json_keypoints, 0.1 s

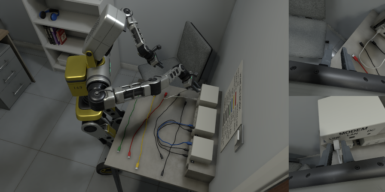R 668 0 157, 67 -26 -69, -37 -93 -1, 23. L 455 220 184, 64 8 -77, 12 -99 0, 23. Base. Camera 196 -890 1285, 8 61 -79, 99 -11 1
{"right": {"points": [587.6, 31.0, 240.0, 676.1, 19.5, 156.9, 660.3, -20.2, 156.6]}, "left": {"points": [378.4, 210.6, 276.2, 457.4, 198.4, 184.1, 452.3, 240.9, 184.1]}, "base": [0.0, 0.0, 0.000]}

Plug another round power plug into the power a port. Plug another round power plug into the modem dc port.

{"right": {"points": [581.9, 33.8, 242.0, 671.4, 25.2, 158.9, 653.5, -20.1, 158.6]}, "base": [0.3, 0.0, 0.000]}
